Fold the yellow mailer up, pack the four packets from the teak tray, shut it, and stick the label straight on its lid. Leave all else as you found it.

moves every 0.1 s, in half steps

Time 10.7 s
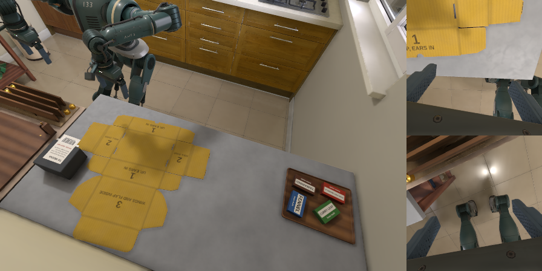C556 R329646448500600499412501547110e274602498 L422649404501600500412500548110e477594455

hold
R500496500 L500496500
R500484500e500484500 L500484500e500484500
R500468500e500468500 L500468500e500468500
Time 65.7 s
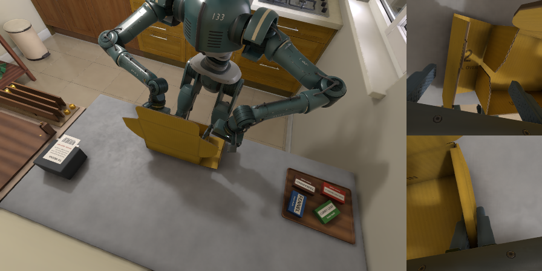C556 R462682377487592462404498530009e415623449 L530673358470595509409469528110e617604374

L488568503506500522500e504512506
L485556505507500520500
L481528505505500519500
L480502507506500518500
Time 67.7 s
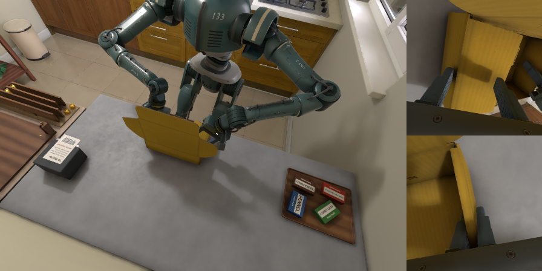C556 R462682378486591462405498530009e415623449 L515669363453587515417451526062e612607371

L497514501489500465500
L497516501489500465496e444498468
L500522500489500465500
L500528500491500466492
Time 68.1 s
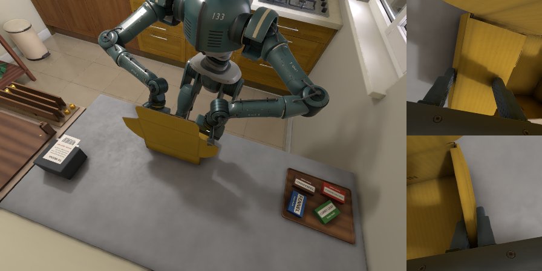C556 R462682378486592462405498530009e415622449 L515673363482598506406481530054e600607365

L503540497491500466500
L505552498487500469500
L511548494478498475500
L515534491470500483500
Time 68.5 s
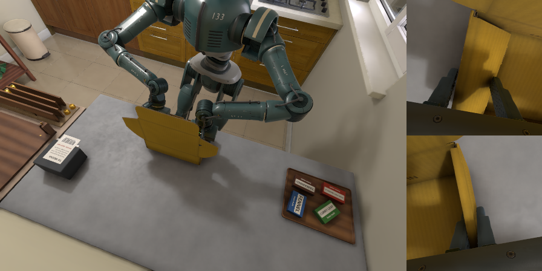C556 R462682377487592462405498530009e415623449 L516682362503600492405506530050e588610361

L515520489466502488500
L514510488465504490500
L512504488465506491500
L511502489466506494500
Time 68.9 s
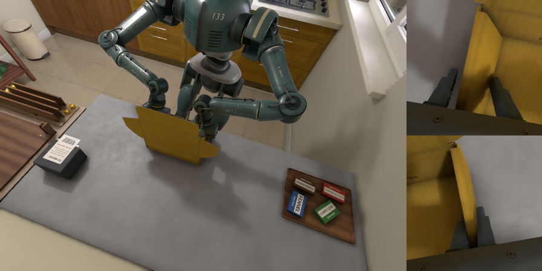C556 R463682377486591462405498530009e415623449 L519684360509593466407520530050e584612360

L508502492479502498500
hold
hold
L505504498501500498468
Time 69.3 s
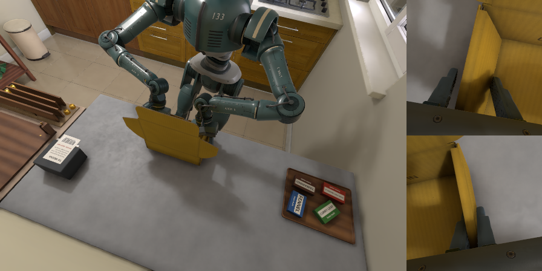C556 R463682377486591462405498530009e415623449 L519684360508591460407521529050e584613360

hold
L505502498
Le494494498
hold
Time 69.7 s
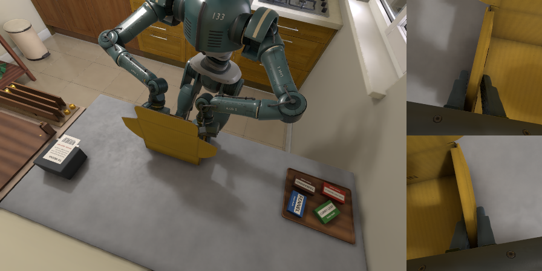C556 R462682378486591462405498530009e415623449 L520683359508591460407521529021e585612360

hold
L498506499500500500492
L499504497497500507500
L501504498495500517490
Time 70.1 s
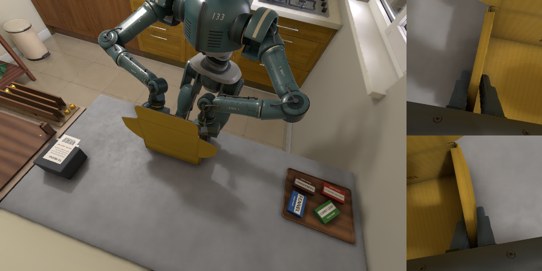C556 R462682377486591461405498530009e414623449 L519683359501592460406515530016e587611361

L501502498496500520500
L502502496498498519493
L500502496
hold
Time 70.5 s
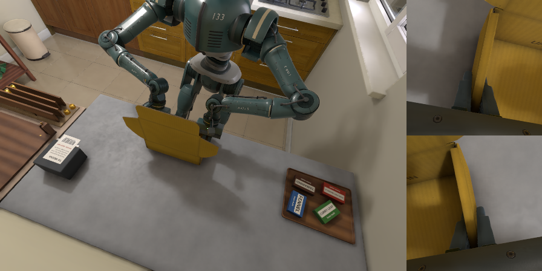C556 R463682377486591461405498530009e415623449 L519683360489592462405502531009e595611363

L500502496495498496500
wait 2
R500506500 L501508498
R500512500 L501514498
R500518500 L500520500
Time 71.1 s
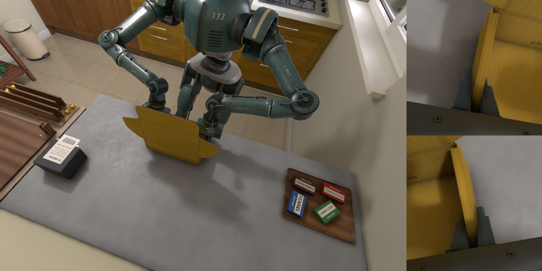C556 R462682377487591461405498530009e415623449 L519683360489592462405502531009e595611363

R500522500502500505505 L500524500497498497505
R499524502 L500524500497498497500
R499524502500500504500
hold
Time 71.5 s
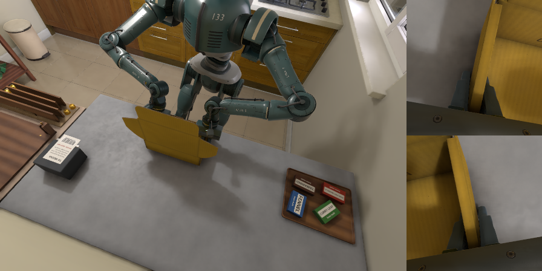C556 R462685377485592462405497530014e415624449 L519686359490592461405503530014e594613363

hold
R501506498500502500500 L500508500499500502500
R501514498499502497500 L500516500501502503500
R500520500 L503520499
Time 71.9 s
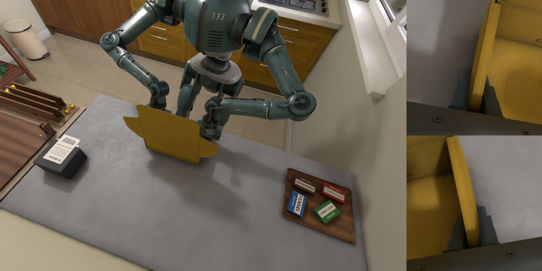C556 R463685377486591462405498531014e416625449 L519687360489591461405502531014e594613363

R497522501 L503524499
R497524501 L503528499
R498528499 L503530497
R498530499 L503530497
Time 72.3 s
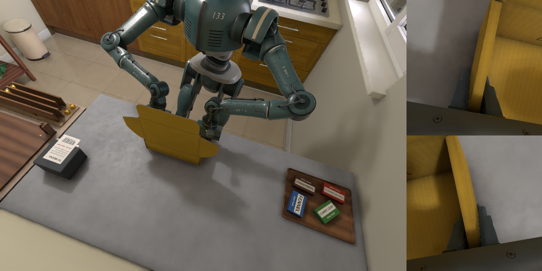C556 R463686377486592462405498531015e416625449 L519687360489592462405502530014e594613363

L503532497
hold
L504530495
hold
R496528498
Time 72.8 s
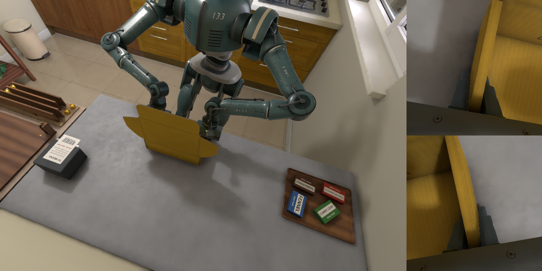C556 R463686378487592463405498531014e416625449 L519687360490592463405501530014e594614363

R496526498497500501508 L504526495493500501508
R498512499e497498503 L502512496
R498492499495500502500 L502494501
R501468503 L500468504e503484497
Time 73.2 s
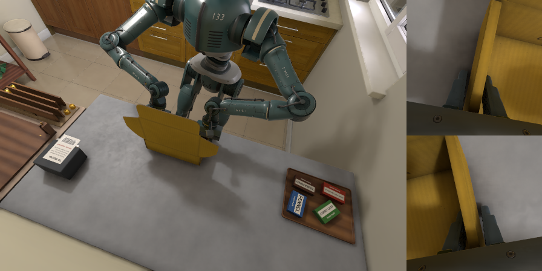C556 R463686378486592464405498531022e416624449 L519687360490592463405502530022e594613363

R504450506 L501450507495500502500
R502462505 L502464505
L500488500
L498500499
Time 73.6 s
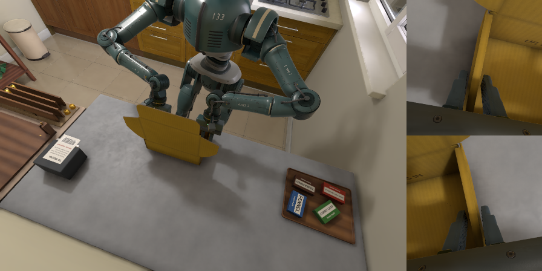C556 R463678379486591462405498531022e414621449 L519680361489591461405502530022e595610363

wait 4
L500502500
R500502500
hold
hold
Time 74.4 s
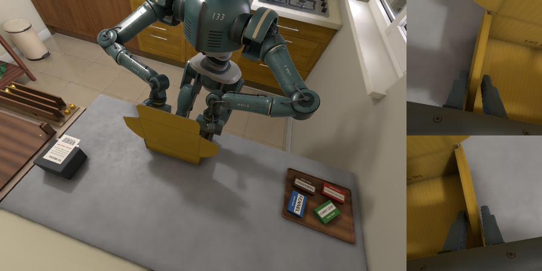C556 R463679379486591461405498531022e414621449 L519680361489591461405502530022e595610363

R499460506505500498500 L503458508507500499500
R498420514511500494508 L512414514512500498540
R486408522511500494500 L532406511513498499540
R469420526511496494500e470452520 L553422507514496497540
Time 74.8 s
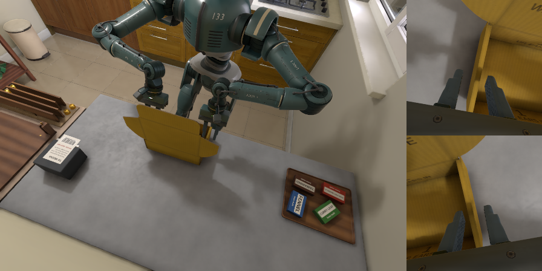C556 R461663383490594468405500530030e411615450 L524663363490594468404500530039e601604364

R448446526504478495500e455458550 L577454498510490498540
R431472525496460498500e447474580 L594486488504486500540
R423488524494454499500 L600500484504484500540
R419492522492452499500 L602502485504484500540
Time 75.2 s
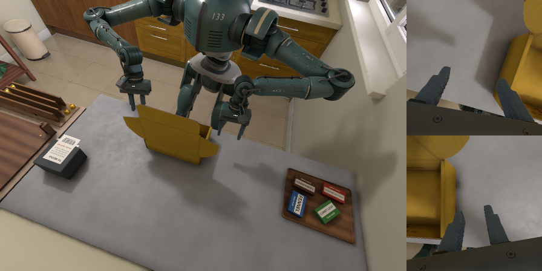C556 R446657388501594465400501501030e401608465 L545659361494596472402499519075e620598376

R419494522492452499500 L603500483503484499533
R418494524491452501500 L601496482503484499500
R418494524491452501500 L601496482503484499500
R423494522491456501500 L602496480503484499500e550490586
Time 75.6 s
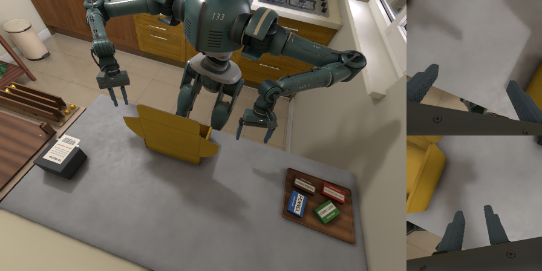C556 R427655393515591461406501465030e395606484 L568659357497596474400499507104e637594397

R453496513496472500500 L602496480503482499500
R485500505 L600496479504482500500
L602496480504484500500
L602496480503484499500
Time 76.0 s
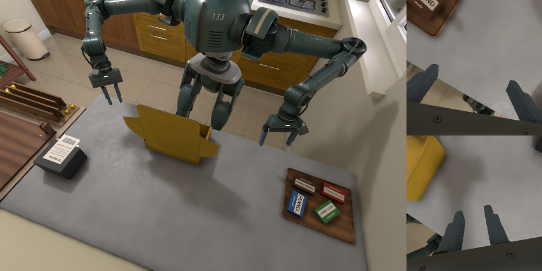C556 R424655394518591462409500458030e395606489 L587658353500597476400499496104e644592414

L602494480503484499500e510498552
L600494479503484499500e509502545
L602496480503484499500e506500537
L594496483503484499500
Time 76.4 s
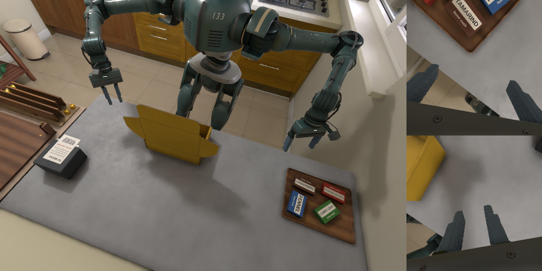C556 R424654394518591462409500458030e395606489 L610656349503598478401499484104e646591425

L557496489503490499500
L519498495
hold
hold
hold
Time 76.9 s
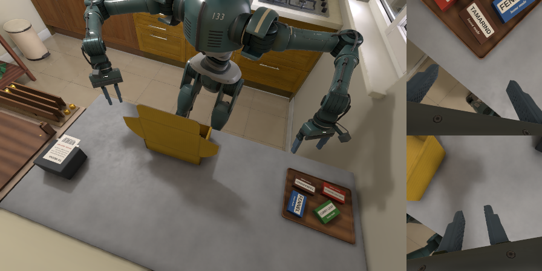C556 R424655394518591462409500458030e395606488 L617656347504598480402500479104e646591426

hold
L498500499
L498498499
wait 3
B499502499
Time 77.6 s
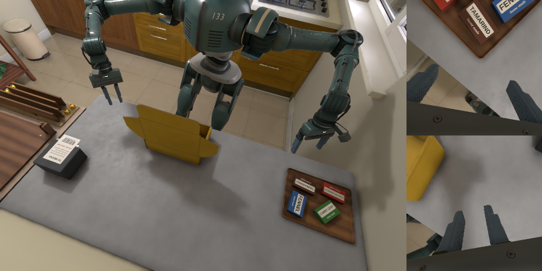C556 R424655394518591462409500458030e395606488 L617656347504598480402500479104e646591426

B497507495
B493515490
B490522485
R503498499 B488527481
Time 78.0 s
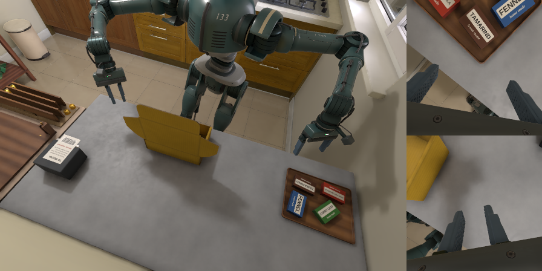C556 R428655397517591461408500460030e401606491 L620656344504598479402500482104e651591422

B487530479
B486531479
B486530479
B488527482
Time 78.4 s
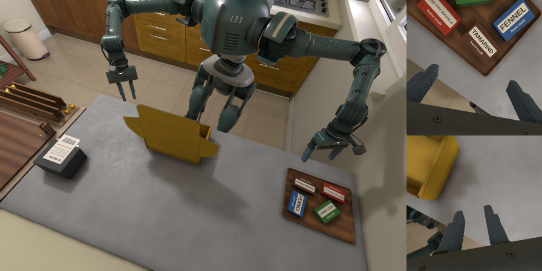C556 R436655400515591460406500466030e418606497 L625656337502598479401500488104e662591412

B490522485
B493515489
B497508494
hold
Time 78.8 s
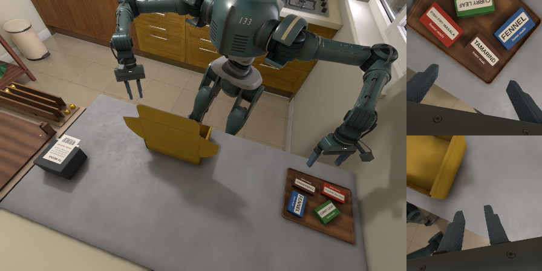C556 R443654403513591460405500470030e426606500 L629656331501598479400500492104e667591406

hold
hold
hold
hold
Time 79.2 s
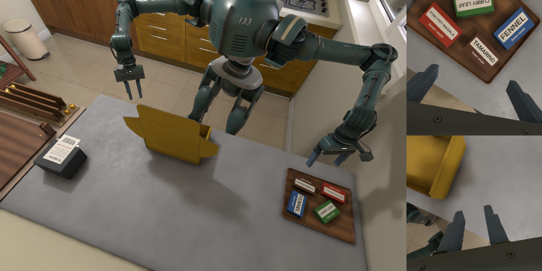C556 R443655403513591460405500470030e426606500 L629656332501598479400500492104e667591406

hold
L498502499500498500468
L498510495500484500500
L493520491502470501500
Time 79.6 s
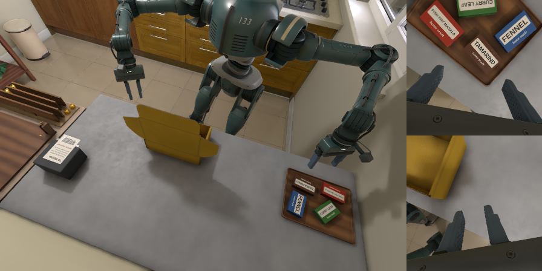C556 R443655403513591460405500470030e426606500 L628657331503598480401500483085e667591405

L491524490502464501500
L492524488502462501500
L492524488502462501500
L492522488500464500500
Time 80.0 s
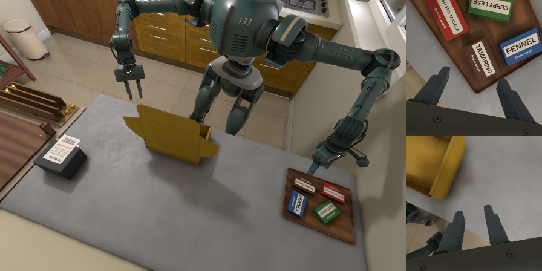C556 R443655403513591460405500470030e426606500 L626663328508598483410500456072e665591398

L491522490500464500500
L493524491502464501500
L491524490502464501500
L492524488501464503500
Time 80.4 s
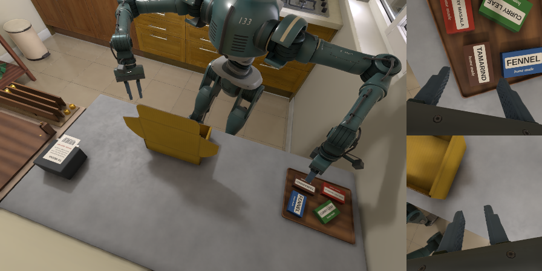C556 R443655403513591460405500470030e426606500 L625668326512598486426500433072e662592391

L492524488501462503500
L491524490500462500500
L491522490500464500500
L493520491502468501500
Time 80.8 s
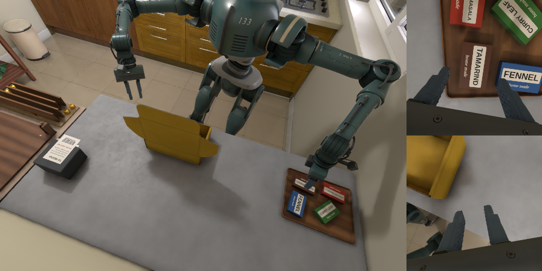C556 R443655403513591460405500470030e426606500 L623673323515598491448500415072e659593385

L496514494502480501500
hold
hold
hold
hold
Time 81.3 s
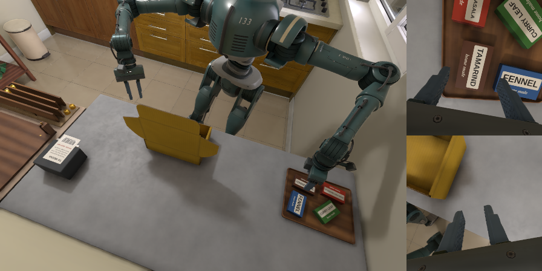C556 R443655403513591460405500470030e426606500 L623675323515599492453500412072e657593382

L506522496
L510544496500498500500
L510548496
L506540496
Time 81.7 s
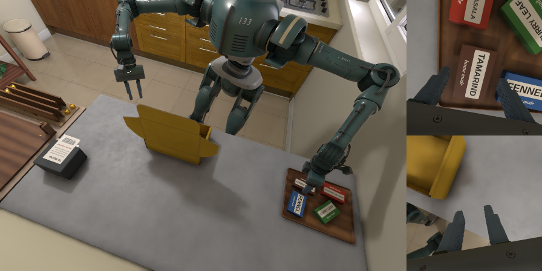C556 R443655403513591460405500470030e426606500 L624682322515599492454500411072e656594380

L505528498
L503518499
L501508498
hold
